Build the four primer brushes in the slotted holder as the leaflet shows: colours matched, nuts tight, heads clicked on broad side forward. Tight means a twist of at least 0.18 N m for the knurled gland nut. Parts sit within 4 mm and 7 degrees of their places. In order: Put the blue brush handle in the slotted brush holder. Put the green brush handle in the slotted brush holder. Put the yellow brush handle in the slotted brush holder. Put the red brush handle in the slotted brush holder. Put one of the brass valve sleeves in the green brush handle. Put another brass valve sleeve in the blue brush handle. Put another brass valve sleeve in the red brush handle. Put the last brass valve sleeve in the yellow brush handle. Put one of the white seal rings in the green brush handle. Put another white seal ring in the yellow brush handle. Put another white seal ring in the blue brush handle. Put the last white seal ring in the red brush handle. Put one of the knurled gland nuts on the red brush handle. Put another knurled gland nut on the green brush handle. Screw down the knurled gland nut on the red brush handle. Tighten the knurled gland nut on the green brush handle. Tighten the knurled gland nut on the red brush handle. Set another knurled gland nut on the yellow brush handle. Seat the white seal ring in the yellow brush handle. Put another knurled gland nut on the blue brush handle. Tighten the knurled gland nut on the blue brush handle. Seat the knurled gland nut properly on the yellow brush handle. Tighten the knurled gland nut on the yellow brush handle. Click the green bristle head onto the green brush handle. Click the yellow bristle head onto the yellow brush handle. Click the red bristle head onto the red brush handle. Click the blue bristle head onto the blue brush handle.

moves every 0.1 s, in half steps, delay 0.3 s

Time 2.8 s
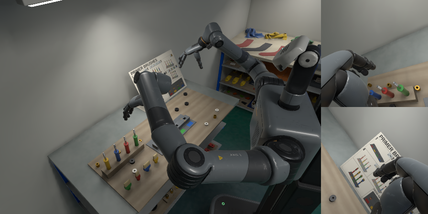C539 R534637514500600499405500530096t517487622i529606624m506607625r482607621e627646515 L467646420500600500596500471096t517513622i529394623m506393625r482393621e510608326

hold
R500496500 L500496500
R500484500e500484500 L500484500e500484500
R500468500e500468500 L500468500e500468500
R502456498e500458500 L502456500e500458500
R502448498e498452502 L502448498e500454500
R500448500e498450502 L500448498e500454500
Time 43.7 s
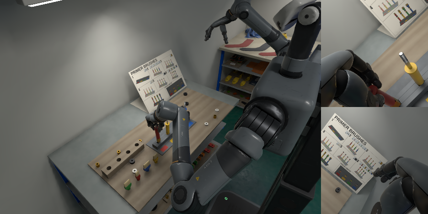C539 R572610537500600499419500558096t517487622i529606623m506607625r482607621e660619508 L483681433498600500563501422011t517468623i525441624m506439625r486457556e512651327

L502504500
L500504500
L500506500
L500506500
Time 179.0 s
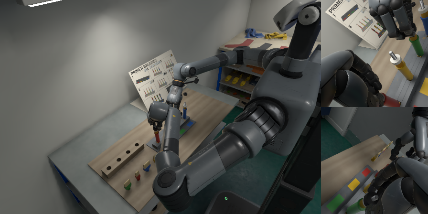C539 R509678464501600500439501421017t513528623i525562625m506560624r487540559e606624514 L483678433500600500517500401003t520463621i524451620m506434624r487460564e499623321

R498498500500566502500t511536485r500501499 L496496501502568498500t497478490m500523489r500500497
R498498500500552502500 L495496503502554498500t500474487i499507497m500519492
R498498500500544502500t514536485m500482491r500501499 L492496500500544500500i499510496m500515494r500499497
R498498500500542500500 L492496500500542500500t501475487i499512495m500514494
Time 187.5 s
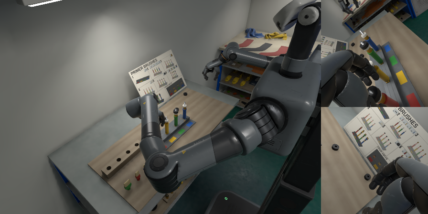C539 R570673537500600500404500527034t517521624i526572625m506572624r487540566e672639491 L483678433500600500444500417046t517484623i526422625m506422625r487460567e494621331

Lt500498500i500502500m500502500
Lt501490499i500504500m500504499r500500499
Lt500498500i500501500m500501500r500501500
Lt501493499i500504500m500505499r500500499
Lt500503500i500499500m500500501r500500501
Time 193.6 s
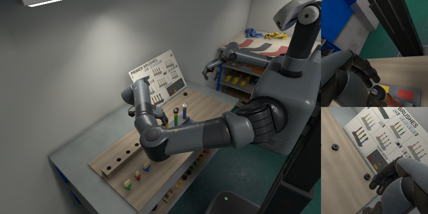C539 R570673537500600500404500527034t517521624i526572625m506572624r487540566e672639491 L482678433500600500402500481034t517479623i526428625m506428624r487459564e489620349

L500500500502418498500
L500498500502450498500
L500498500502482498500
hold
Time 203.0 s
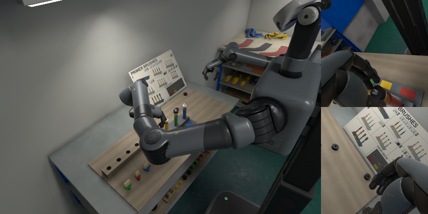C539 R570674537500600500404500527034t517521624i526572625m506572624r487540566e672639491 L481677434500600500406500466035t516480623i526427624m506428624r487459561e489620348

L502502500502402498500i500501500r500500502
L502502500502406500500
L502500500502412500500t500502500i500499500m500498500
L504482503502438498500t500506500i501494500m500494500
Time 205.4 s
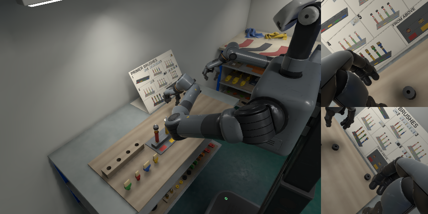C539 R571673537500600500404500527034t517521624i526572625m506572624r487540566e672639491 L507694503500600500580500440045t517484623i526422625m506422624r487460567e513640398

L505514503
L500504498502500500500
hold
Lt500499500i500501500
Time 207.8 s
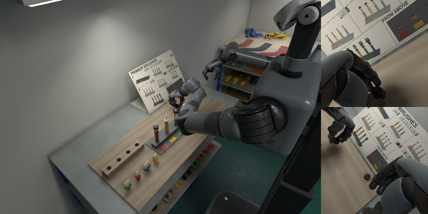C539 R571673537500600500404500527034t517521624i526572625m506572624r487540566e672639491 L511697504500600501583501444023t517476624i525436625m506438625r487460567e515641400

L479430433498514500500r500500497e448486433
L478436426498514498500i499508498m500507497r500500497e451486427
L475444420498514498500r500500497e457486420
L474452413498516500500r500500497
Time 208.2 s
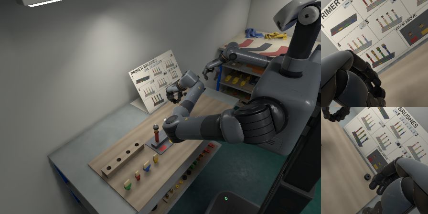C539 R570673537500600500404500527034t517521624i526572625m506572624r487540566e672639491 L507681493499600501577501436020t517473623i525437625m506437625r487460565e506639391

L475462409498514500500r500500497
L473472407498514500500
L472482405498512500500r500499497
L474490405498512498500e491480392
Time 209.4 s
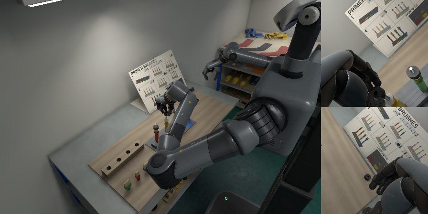C539 R571673537500600500404500527034t517521624i526572625m506572624r487540566e672639491 L495666449500600501561501421020t517474623i525437624m506438624r487458557e494631340

hold
hold
L497510504
L493520507
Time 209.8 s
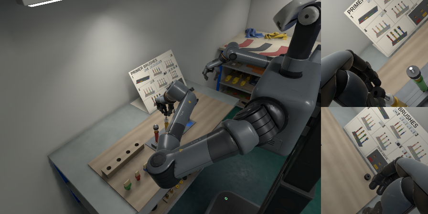C539 R570673537500600500404500527034t517521624i526572625m506572624r487540566e672639491 L495666449500600500561500421020t517474623i525437624m506437625r486457556e494631340

L495520505
L500514502
L500510498
L500510498
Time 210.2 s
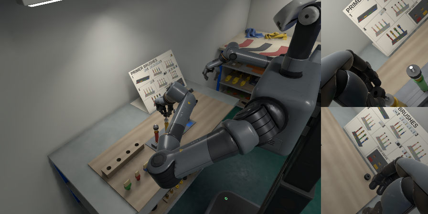C539 R570673537500600500404500527034t517521624i526572625m506572624r487540566e672639491 L494669450500600500561500421020t517474623i525437624m506437625r486457556e495632341

L500512500
L500516500
Lt501489498i499507499m500505498
Lt501487497m500506498
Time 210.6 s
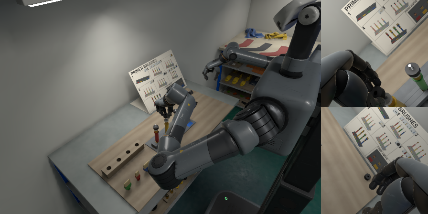C539 R571673537500600500404500527034t517521624i526572625m506572624r487540566e672639491 L494671450500600501561501421020t517473623i525437624m506437625r486457556e495633340

Li499508498
hold
hold
L500496500
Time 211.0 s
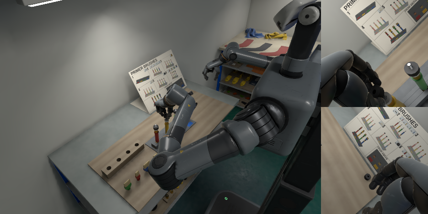C539 R571673537500600500404500527034t517521624i526572625m506572624r487540566e672639491 L494672450500600500561501421019t516473623i525437625m506438625r486457556e495633340

L500484500
L498476500t502489497i499506498m500504498
L500474498t502491498m500503499
L500484498
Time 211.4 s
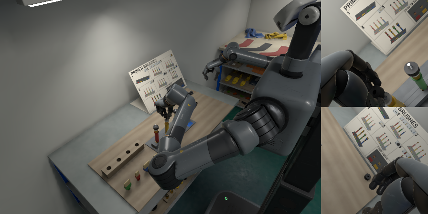C539 R570673537500600500404500527034t517521624i526572625m506572624r487540566e672639491 L494671450500600500561500421019t516473623i525437625m506438625r486457556e495633341

L500494500
hold
hold
hold
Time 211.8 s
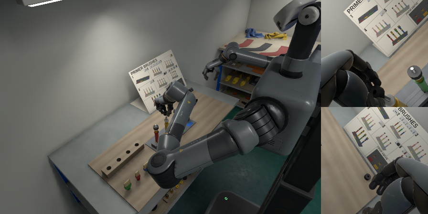C539 R571673537500600500404500527034t517521624i526572625m506572624r487540566e672639491 L494667449500600500562500421020t517474623i525437625m506438625r486457556e495632341

hold
L502504500501500506500
L502508500504500511500
L502512498504500513500
L502512498504500511500
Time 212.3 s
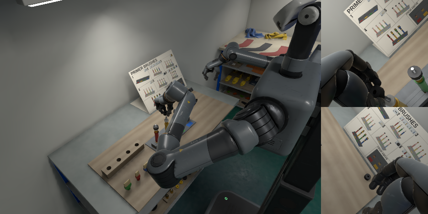C539 R570673537500600500404500527034t517521624i526572625m506572624r487540566e672639491 L494667450499600500562501421020t517474623i525437625m506438625r486457556e495632341

L502510500503500507500
L500512500
L500512500
L500512500
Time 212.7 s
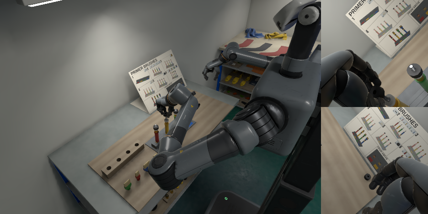C539 R570673537500600500404500527034t517521624i526572625m506572624r487540566e672639491 L494670450491600503561508421020t517474623i525437625m506438625r486457556e496634340

L500512500
L500514498
L500514498t501488497m500504498
Lt502487497i499508498m500505498
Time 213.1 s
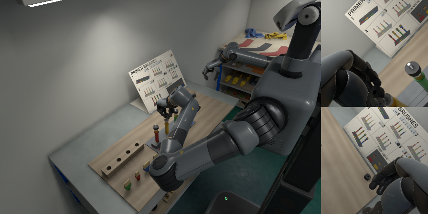C539 R570673537500600500404500527034t517521624i526572625m506572624r487540566e672639491 L494672450490599503561508421020t517474623i525437625m506438625r486457556e496635340

hold
hold
L498500500
L498488498
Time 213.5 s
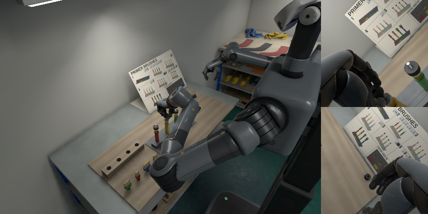C539 R571673537500600500404500527034t517521624i526572625m506572624r487540566e672639491 L494672450490599503561509421019t516473623i525437625m506438624r486457556e496635340

L498478500e492484500
L500472500t501491498i499506498m500503499
L502482498
hold
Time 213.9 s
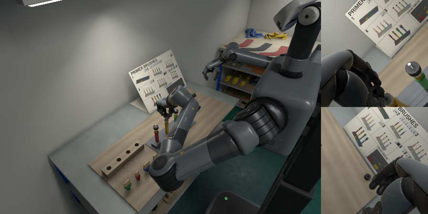C539 R570673537500600500404500527034t517521624i526572625m506572624r487540566e672639491 L494670450490599503561508421019t517473623i525437625m506438625r486457556e495634340

L500498500
hold
hold
hold
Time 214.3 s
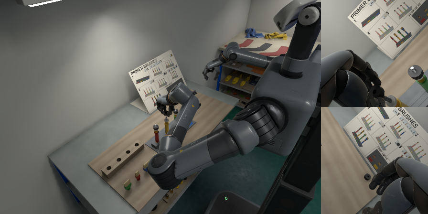C539 R571673537500600500404500527034t517521624i526572625m506572624r487540566e672639491 L494667449490599503561508421019t517473623i525437625m506438625r486457556e495632340

L500510500
L500520500
L500520500
L498514500
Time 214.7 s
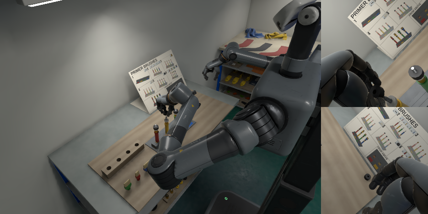C539 R571673537500600500404500527034t517521624i526572625m506572624r487540566e672639491 L494668450490599503561508421019t517473623i525437625m506438625r486457556e495633340

L498510500
L500510500
L502512498
L502516498
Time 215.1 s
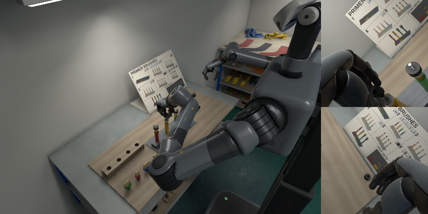C539 R570673537500600500404500527034t517521624i526572625m506572624r487540566e672639491 L494672450490599503561508421019t517473623i525437625m506438625r486457556e496634340

L500516498t501489498i499508498m500504499
Lt502488498m500505499
Lt502487497m500506498
Li499509497
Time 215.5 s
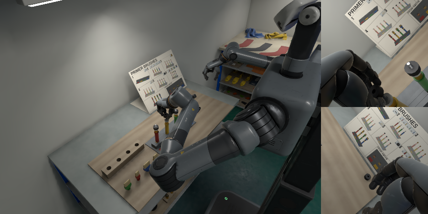C539 R571673537500600500404500527034t517521624i526572625m506572624r487540566e672639491 L494673450490599503561509421019t516473623i525437625m506437625r486457556e496635340

hold
L500500500
L498488500
L498478500
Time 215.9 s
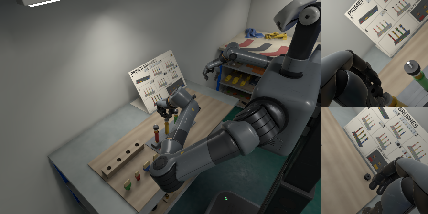C539 R571673537500600500404500527034t517521624i526572625m506572624r487540566e672639491 L494673450490599503561509421019t516473623i525437624m506437625r486457556e496635340

L500474498t502491498i499506498m500503499
L502482498
hold
Lt501491498
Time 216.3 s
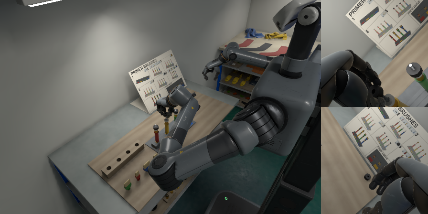C539 R570673537500600500404500527034t517521624i526572625m506572624r487540566e672639491 L494670450490600503561508421019t517473623i525437624m506438625r486457556e496634340

hold
hold
L500500500
L500502500
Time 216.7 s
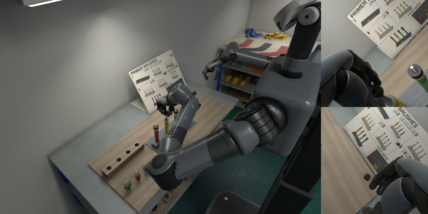C539 R570673537500600500404500527034t517521624i526572625m506572624r487540566e672639491 L494668450490599503561508421019t517473623i525437624m506438625r486457556e495633340

L498510500
L498518500
L500516500
L500512500
L500512500
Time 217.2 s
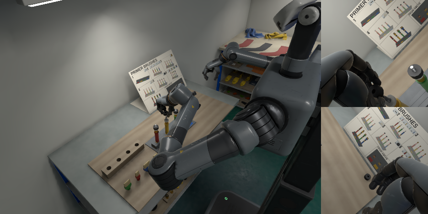C539 R571673537500600500404500527034t517521624i526572625m506572624r487540566e672639491 L494670450490599503561508421019t517473623i525437624m506438625r486457556e496634340

L500512498
L500512498
L500516500t500490498i499507498m500504499
L500516500t500489497i499508498m500505498
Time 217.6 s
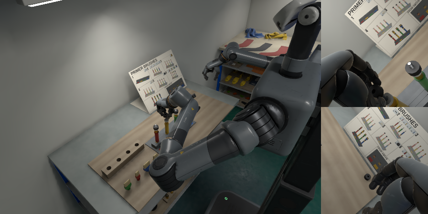C539 R571673537500600500404500527034t517521624i526572625m506572624r487540566e672639491 L494673450490599503561508421019t517473623i525437624m506438625r486457556e496635340

Lt501488497i499509498
Li500503499m500504498
Lt500501501i500499501m500501500
Lt500503501r500500501
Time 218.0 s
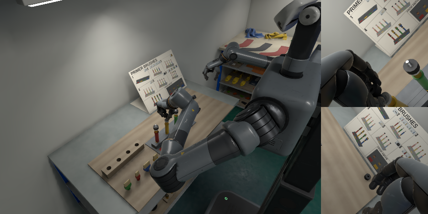C539 R571673537500600500404500527034t517521624i526572625m506572624r487540566e672639491 L494675449490599503561508421007t517465622i524443623m506441624r486457556e497636339

hold
Lt500501500i500501500m500501500r500501502
hold
R493506503t500496500i500504500m500505500 Lt500503502i500497501m500497501r500502509
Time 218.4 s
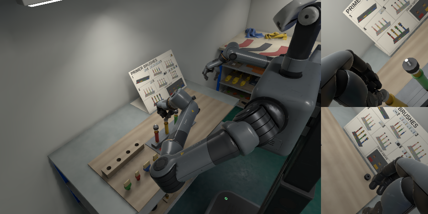C539 R571673537500600500404500527034t517521624i526572625m506572624r487540566e672639491 L494675449490599503561508421005t517464622i524443623m506443623r486457556e497636339

R474520509500502500500t500494500i501506500m500506500 L500502500500494498500t500499500i500498500m500498500r500502507
R450536517500504500500 L498506500499488496500t500495499i500500499m500500499r500500503e498502508
R428552524500506500500 L498508502499486496500t500495499i500501500m500501500r500500497
R417560528502508500500 L498508502499486494500i500501500m500501500r500500497
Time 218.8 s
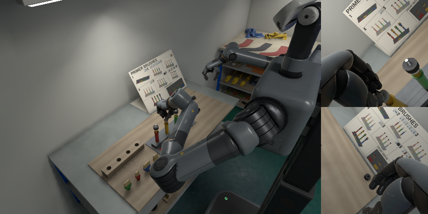C539 R569674537500600500404500527038t517520624i526574625m506574624r487540566e670640492 L494675449490599503561508422008t517467623i524442624m506442624r487459562e497636340

R413564530502508502500 L498508502499486494500r500500497
R413564528502508502500 L498506500499488496500t500505502i500499501m500500501r500500497
R413564528502508500500 L500506498499488496500r500499499
R415560526502508502500 L500506500499486494500i500497501m500497501r500500506
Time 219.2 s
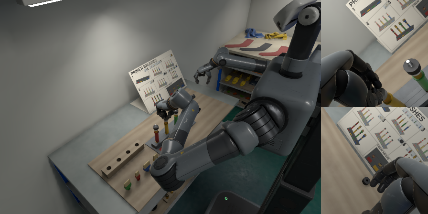C539 R554686543501600500405501531046t517516624i526578625m506578624r487540566e655646499 L494677450494600502570505428004t517463622i524442624m506442623r487460561e497638342

R430550523 L498506500499486494500r500501506
R450536517502502500500 L500508500499502496500i500498500m500495501r500500506
R474518507502502500500 L502508498498544498500r500500502
L502508498498580500500m500495502e487450453
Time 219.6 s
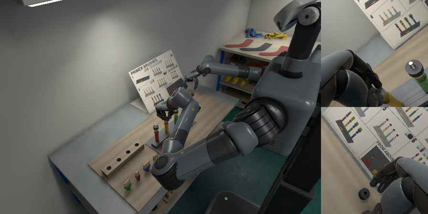C539 R535699548500600499407500536046t517516624i526578625m506578624r487540566e636652501 L494677450498600501577502436009t517467624i525441625m506442624r487459563e498639344

L501508496500596500500t499501500
L500508498500598498500m500494504
L498508500500596498500m500493504
L498508500500592498500
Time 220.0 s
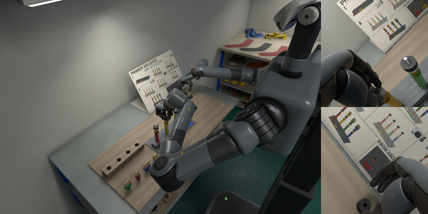C539 R531703550500600500407500537046t517516624i526578625m506578624r487540566e632652500 L494678450499600500555500416010t517467624i525439625m506442622r487459566e496634339

R499502504 L498508498498590498500t500499500m500491504
L500508498498592498500m500491505
L500508500500596498500i500501499m500490505
L500508500500600498500m500490505
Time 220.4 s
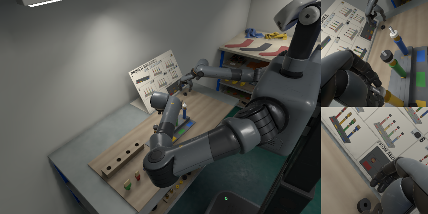C539 R531703550500600500407500537046t517516624i526578625m506578624r487540566e632652500 L494678450499600500479500402011t516468624i525438625m506442623r487459566e491619339

L500508500498600498500i500502499m500490505
L500510500498600500500t500502500i500499500m500487504
L500510500498600500500t500508500i501494500m500481503
L500510498498596500500t500511500i501489500m500475502
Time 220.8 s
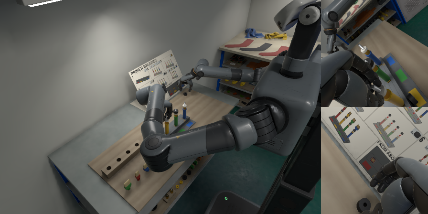C539 R531703550500600500407500537046t517516624i526578625m506578624r487540566e632652500 L493677450499600501426500433011t517467624i525438624m506441624r487459566e489620349

L500506498498562500500i501486500m500494498
L500504498498524502500i501489500m500504498
Li500497500m500508498
Li500502501m500505499
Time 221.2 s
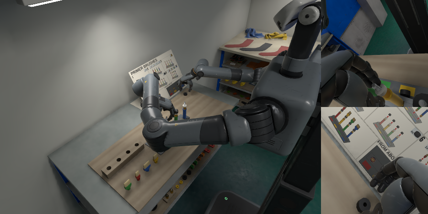C539 R531703550500600500407500537046t517516624i526578625m506578624r487540566e632652500 L494678450501600501400501505033t516475624i525432624m506420627r487459566e491622371

L500500500500500500500
hold
R502508500t500501500
R504520499t500505500i500498500m500499500 Li500501500
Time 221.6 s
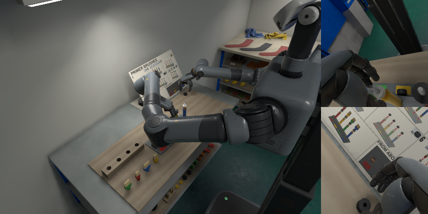C539 R531703550500600500407500537046t517516624i526578625m506578624r487540566e632652500 L494678449500600500401500510035t516478624i526426625m506427625r487459566e491622372

R505528497t500502500
R502526498t500502500i500499500
R500522498t500506499i500497500m500497500r500500499
R500518500t500504500i500496500m500496500r500500501
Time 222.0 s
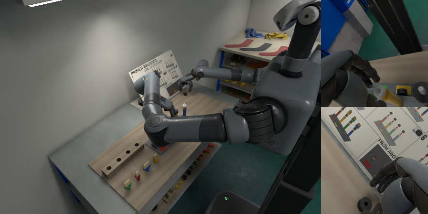C539 R531705550500600500407500537045t517517624i526578625m506578624r487540566e633653500 L494679450500600500401500510034t516478624i526427625m506427625r487459566e491622372

R500514500t500504500i500495500m500496500
Rt500502500i500495500m500496500r500500501
Rt500503500i500495500m500496500
Ri500495500m500496500
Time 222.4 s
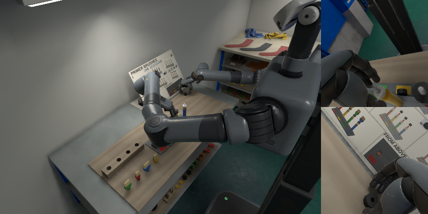C539 R531710550500600500407500537036t517522623i526575625m506575624r487540566e632654499 L494678450500600500401500510034t516478624i526428625m506427625r487459566e491622372

Rt500503500i500495500m500496500
Rt500503500i500495500m500496500
R500494500t500503500i500495500m500496500
R500480498t500503500i500495500m500496500
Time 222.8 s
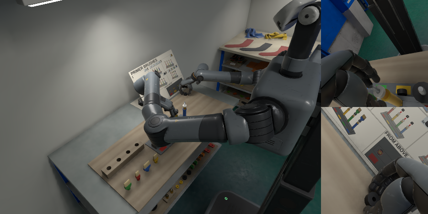C539 R531711550500600500407500537028t517525623i526569625m506570624r487540567e632654499 L494678450500600500401500510034t516478624i526428625m506427625r487459566e491622372

R500458490498498500500t500503500i500495500m500496500
R499436475498494500500t500501500i500499500m500501500
R496420458500492500500t500505499i500498499m500499499r500500499
R495416444500490500500t501510497i500497498m500497498r500500497
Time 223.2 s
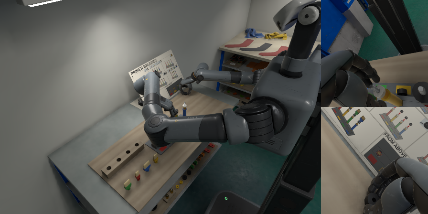C539 R531708549500600500407500537021t517527624i525563625m506566624r487540567e633653499 L494679450500600500401500510034t516478624i526428625m506427625r487459566e491622372

R493420431500488500500t501513496i500494498m500494498
R493424423500486500500t501512497r500500497
R492432417498486500500i499493498r500500497
R489440410498486498500m500494498r500500497
